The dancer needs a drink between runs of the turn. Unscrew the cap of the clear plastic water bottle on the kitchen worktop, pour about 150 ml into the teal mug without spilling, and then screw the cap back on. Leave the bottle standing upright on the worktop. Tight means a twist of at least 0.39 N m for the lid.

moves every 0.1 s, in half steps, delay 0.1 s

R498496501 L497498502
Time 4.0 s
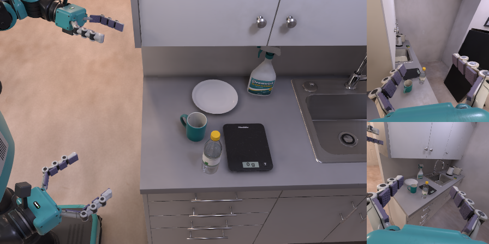C553 R456683353571507570570503429116e373599336 L458665456593511464470462412116e335591445

R498500501 L498500501
R498510501e502514499 L498510501e503512501
R496524500e502528499 L498524501e501528502
R497538499e500544500 L496538500e500544500
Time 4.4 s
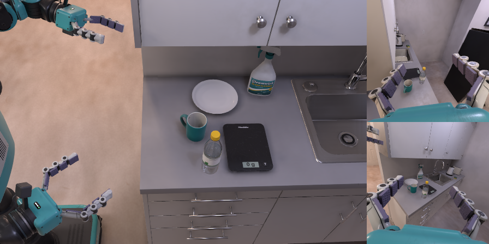C553 R456684353571507570570503429116e374600336 L458667456593512464470462412116e336591446

R496550500e505554497 L496550500e506550503
R497562502e516562488 L496560500e520552511
R498560501e513560490 L498558501e519550510
R500552500e509554495 L498554501e513550506
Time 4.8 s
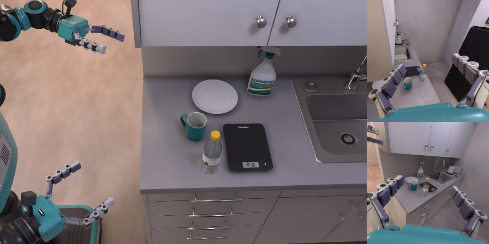C553 R455694353571507570570503429116e375609335 L457677456593511464470462412116e336599446

R498546501e500550500 L498548501e504550502
R496546500e500550500 L496548500e503550501
R496544500e498550501 L497544502e500550500
R498548501e502552499 L497548502e503550501
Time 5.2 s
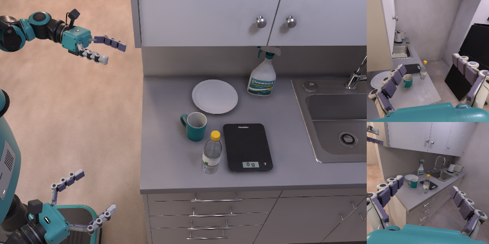C553 R456704353571507570570503429116e375618334 L458686456593511464470462412116e338608447

R498548501e502552499 L498548501e503550501
R498546501e500550500 L498546501e500550500
R497544502e498548501 L498544501e499550498
R497544502e500550500 L496544500e500550500
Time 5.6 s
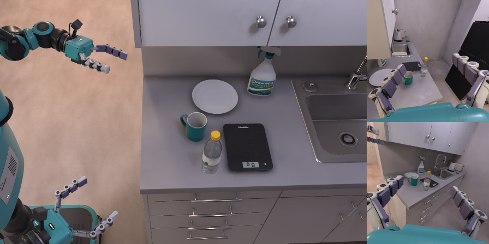C553 R456713353571507570570503429116e375627334 L458695456593511464470462412116e338617447

R497548502e500552500 L496548500e501552502
R498544501e498550504 L498544501e496552498
R498534501e489542509 L498534501e486550492
R498518501e489526509 L498518501e487532494
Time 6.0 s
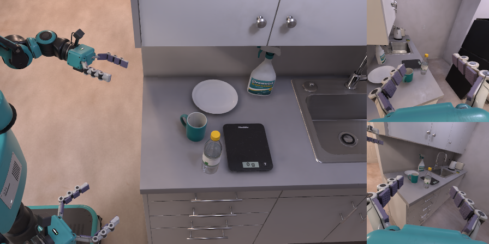C553 R456721353571507570570503429116e375636335 L458704456593511464470462412116e337626447

hold
hold
hold
hold
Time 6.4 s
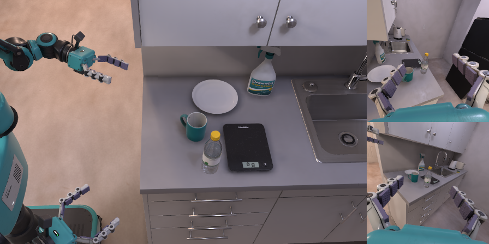C553 R456723353571507570570503429116e373639336 L458705456593511464470462412116e335631445

hold
hold
R502498508498498504500 L505506497502502499500
R511498519493494511490 L519516494504504500500
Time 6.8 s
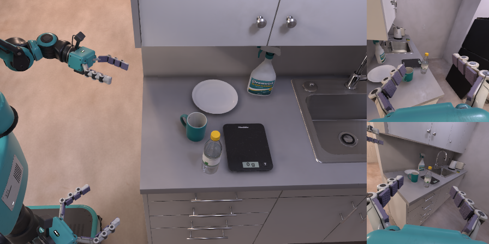C553 R456723353571507571570503429116e374639336 L458705456592511464470462412116e335630445

R525498541486488524500 L543534487508506498500
R537496562480484534481 L563552481512508498500
R547494583469480543500 L581572472515510498500
R553492601459476549482 L593584465519512496500
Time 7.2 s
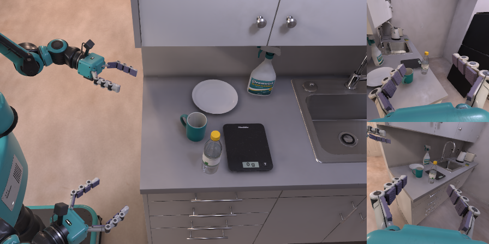C553 R461723361562524574575508434096e368635343 L466712453591512461467467412116e348631452

R558488614448474550500 L600592461519512496500
R562484621441474545490 L602594461520510495500
R564480625434478538500 L601596459521510497500
R565478626428480527491 L601594459521508497500
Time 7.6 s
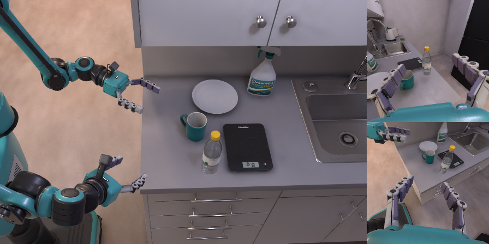C553 R472722381537563568582512444077e359632355 L485729446589514457460479411116e378640460

R568476627426484515500 L601594459520508495500
R570476628428486502491 L599592460519506494500
R568476620435490491500 L591584462519504494500
R560476606443492484500 L580574466518504495500
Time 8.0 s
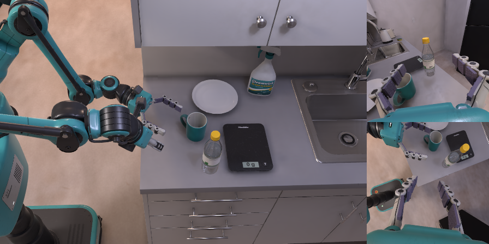C553 R485719403524590536587497450058e366634362 L503747439588516454455492411116e399655460

R544478581458494483500 L557552475514502497500
R527482556473496485500 L536534482
R514490529488498491500 L516516488504500500500
hold
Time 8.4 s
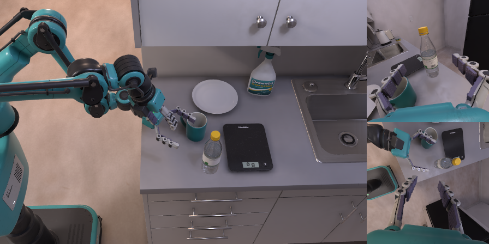C553 R493716417531594513587478457058e374637370 L514757435587517454454499411116e409666457

hold
hold
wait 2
R497496499
R496494498 L496494498
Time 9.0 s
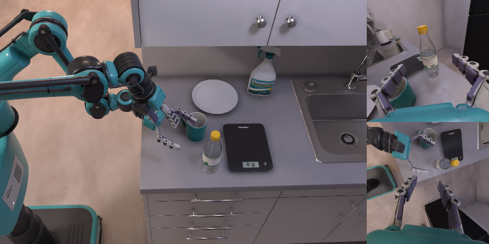C553 R494716418532594513587476457058e375637371 L514757434587517455454500411116e410667457

L496492498
hold
hold
hold
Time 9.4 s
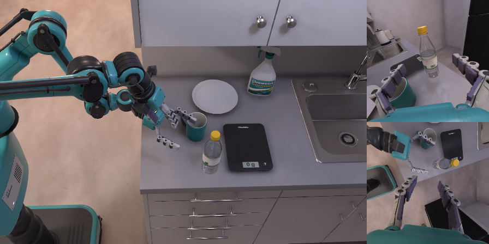C553 R493715418532594513587476457058e374637371 L514756434587517455454500411116e410666457

L510504494
L524514486500500500491
L548528475
L567540464502500499483
L577544458
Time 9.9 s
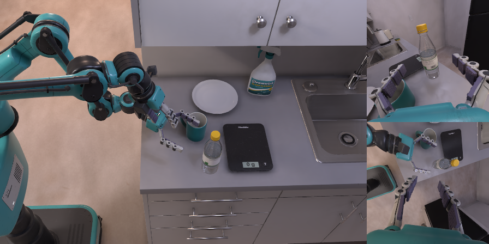C553 R493715418532594513587476457058e374637371 L518759432587517454454500411114e412670456

L577540458500500500490
L566528462500500500500
L554516469500500500497
L537508477
